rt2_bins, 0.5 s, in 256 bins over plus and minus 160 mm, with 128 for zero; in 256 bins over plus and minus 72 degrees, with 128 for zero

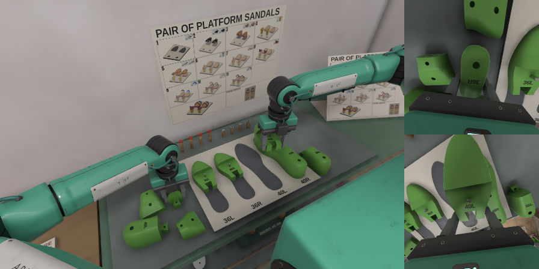R 478 -158 119, -1 0 -100, -29 -96 0, 61. L 506 216 36, 0 0 -100, -15 -99 0, 48. Base. Camera 84 257 614, 73 -28 -62, -42 -90 -8

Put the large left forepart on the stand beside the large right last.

0 132 164 82 127 128 154 137 128 129 128 128 128 128 166 128 128 128
